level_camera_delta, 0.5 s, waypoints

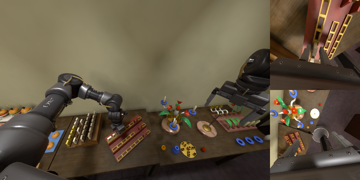R 372 307 239, 0 100 0, 65 0 -76, 110. L -115 650 328, 0 100 0, 64 0 -77, 31. Camera 773, 0 62 78, 100 0 0

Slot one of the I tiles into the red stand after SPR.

R500500500 L499467501
